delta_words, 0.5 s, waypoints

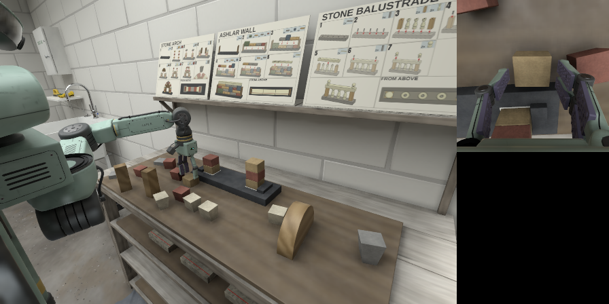R -195 429 864, 0 100 0, -72 0 69, 68. Base. Camera 498, -2 37 93, 100 7 0

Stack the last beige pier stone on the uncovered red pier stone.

R down 18 close 5 B500500500
